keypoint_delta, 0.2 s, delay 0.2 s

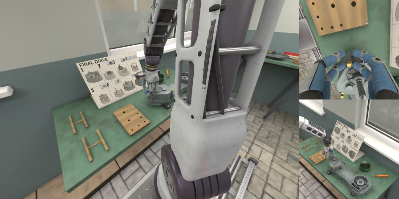R 1 365 499, -6 100 1, -48 -4 88, 18, tips 18 -17 147, 18 17 147, -18 17 147, -18 -18 147. Base. Head -39 40. Camera 490, 0 64 77, 100 0 0

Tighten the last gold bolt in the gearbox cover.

R503501497538497515499502460i500500500m500500500r500500500 B500500500
